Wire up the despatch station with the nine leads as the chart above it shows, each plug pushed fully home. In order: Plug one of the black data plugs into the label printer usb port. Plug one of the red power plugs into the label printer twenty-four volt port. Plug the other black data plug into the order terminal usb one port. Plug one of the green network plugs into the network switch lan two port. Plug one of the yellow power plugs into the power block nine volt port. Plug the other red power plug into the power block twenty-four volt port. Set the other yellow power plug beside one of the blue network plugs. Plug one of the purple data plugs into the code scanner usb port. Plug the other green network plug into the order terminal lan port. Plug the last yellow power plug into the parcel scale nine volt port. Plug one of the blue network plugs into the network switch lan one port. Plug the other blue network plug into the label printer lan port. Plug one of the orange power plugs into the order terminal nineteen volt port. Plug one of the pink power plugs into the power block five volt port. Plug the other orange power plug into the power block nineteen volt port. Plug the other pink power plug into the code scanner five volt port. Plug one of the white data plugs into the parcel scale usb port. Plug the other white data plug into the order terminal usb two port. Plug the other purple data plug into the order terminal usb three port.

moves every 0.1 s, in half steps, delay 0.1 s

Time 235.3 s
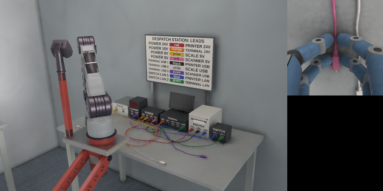C518 R400712716500600500426500432000t519493647i518509647m482513647r482488647e408559688

Rt500504498i500494497m500492497r500508497
Rt500512494i500482491m500478491r500522491
Rt500520488i500472483m500468483r500532483
Rt500521487i500469481m500466481r500534481
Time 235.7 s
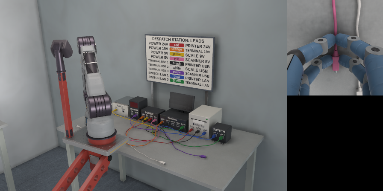C518 R400712716500600500426500432000t519496646i518506646m482511646r482489646e408559689

hold
hold
R501488498
R501470498
R506440502499504502500r500533480
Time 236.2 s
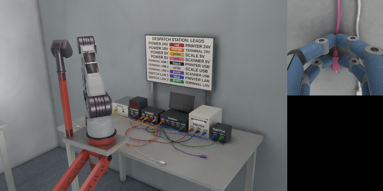C518 R400710716500600500426500433000t519496645i518506646m482511646r482490647e409557686

R517424507499512502500
R542436520500530500500
R566464534500548500500
R581484542500558500500
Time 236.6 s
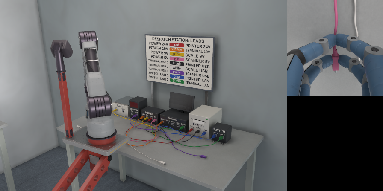C518 R406698719499600500417500444000t519496645i518506646m482511646r482490647e418549679

R583490541498562499500
R583492541498562499500
R583492541501560498500
R583492541501560498500
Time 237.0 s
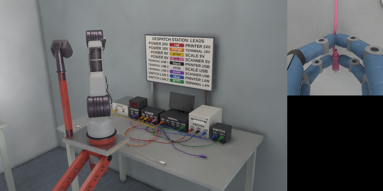C518 R421695726499600500402499481000t519496645i518506646m482511646r482490647e426550681

R583494541501560498500
R582494540500560500500
R582494540500560500500
R584498544500560497500
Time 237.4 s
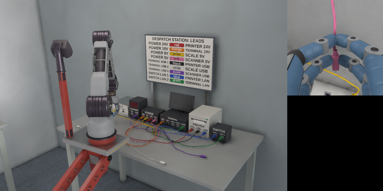C518 R441694736499600500405499530000t519496645i518506646m482511646r482490647e439552684

R581508545500556497500
R567530544500538500500
R548548539500520500500
R530550531501508498500
